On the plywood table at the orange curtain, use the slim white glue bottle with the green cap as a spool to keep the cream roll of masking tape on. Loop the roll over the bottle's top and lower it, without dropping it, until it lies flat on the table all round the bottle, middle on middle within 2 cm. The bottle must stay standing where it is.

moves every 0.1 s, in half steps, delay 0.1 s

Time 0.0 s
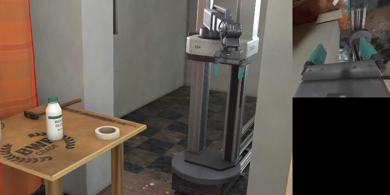C518 R590602643500600500414500551094e591553668

hold
R495500497
R483500492500500502500
R461500482501498506500
R439500471502496509500
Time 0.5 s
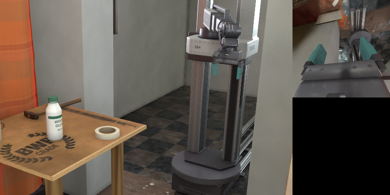C518 R586602641498600500414499551094e588553666

R422500465502496511500
R417500466502498511500
R417498468504498511500
R414498470504496511500
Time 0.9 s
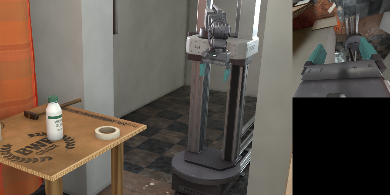C518 R568602634491600502413491549094e576553657

R414498472502496511500
R410498473501498513500
R409496475504498511500
R409496477504496511500
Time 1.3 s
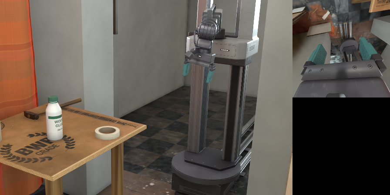C518 R550602628484599504413484546094e563553650

R406496480504496511500
R406496482504496511500
R406496482504496511500
R403496486504498511500
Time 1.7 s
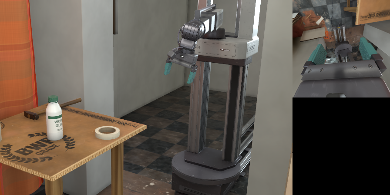C518 R529601624476597506413476543094e549553644

R402496488506498511500
R402494490506496511500
R402494491506496511500
R399492495504496511500
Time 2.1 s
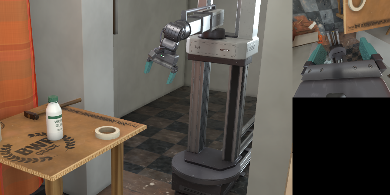C518 R508599621469595510414468540094e533553640

R398494497506496511500
R398494501506498509500
R397492503506498509500
R397492503506496509500
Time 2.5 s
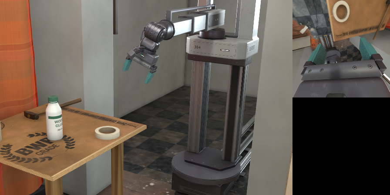C518 R486598621462592513416460537094e516553637

R405492504506496509500
R417494507505498507500
R427492507505498507500
R427492509505498507500
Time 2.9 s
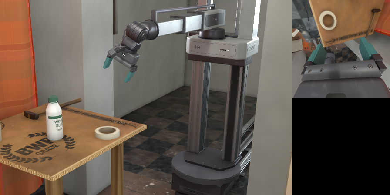C518 R468597623457589516417454533094e502553636

R427494509505498507500
R437496509503498505500
R458496507503498505500
R479498504
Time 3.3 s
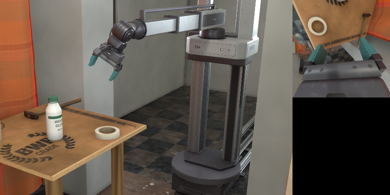C518 R455596624454587517419450530094e491553636

hold
R498500500
R500500500
hold
R502504500
R500512500e500512500
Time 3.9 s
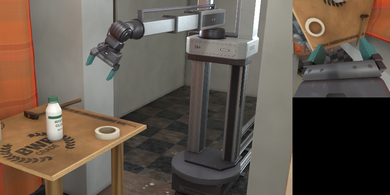C518 R454596625453587518419450530094e491554637

R500524500e500524500
R500534500e500534500
R500544500e498540500
R500552500e496544501
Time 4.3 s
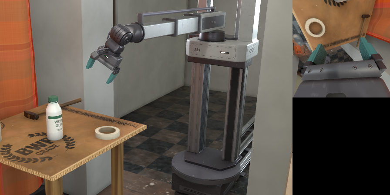C518 R454601625453586518419450530094e491560637

R500558500e496546501
R500558500e496546501
R500558500e498546502
R500556500e500544500
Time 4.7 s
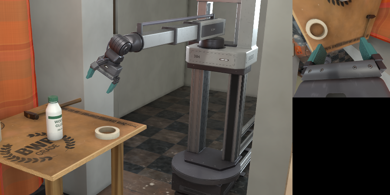C518 R454612625454587517418451531094e490570637

R500554498e500544500
R500554498e500544500
R500556500e500544500
R500556500e500546502
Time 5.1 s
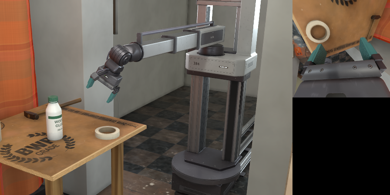C518 R454622624454587517418451531094e490580637

R500554500e500546500
R500554500e500544500
R500554500e500544502
R500556500e500544502
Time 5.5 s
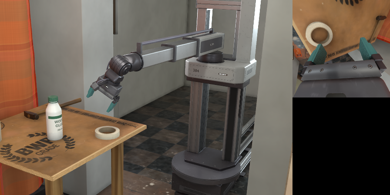C518 R454632625454587517418451531094e490590637

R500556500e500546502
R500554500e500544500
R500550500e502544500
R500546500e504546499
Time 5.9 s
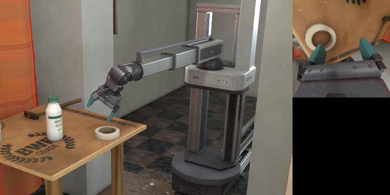C518 R454642625454587517418451531094e490600637

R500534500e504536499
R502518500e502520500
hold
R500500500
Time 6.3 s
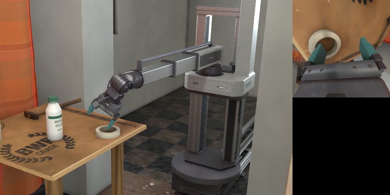C518 R454648625453586518419450530094e491605637

hold
hold
R500500508
R500500518
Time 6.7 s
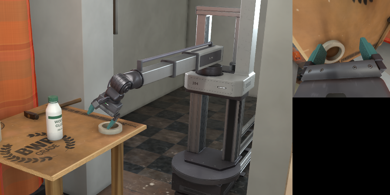C518 R454647625453587518419450530094e491605637

R502500537
R504500550
R505500554
R504500548
